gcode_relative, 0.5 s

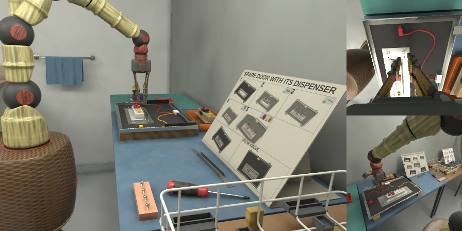R 491 249 68, 0 0 -100, 100 8 0, 20. Camera 431 -1037 301, 17 95 -25, 99 -17 2

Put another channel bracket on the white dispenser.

G91 G1 X24.4 Y-69.6 Z16.5 A-0.1 B0.2 C0.6 S26.1
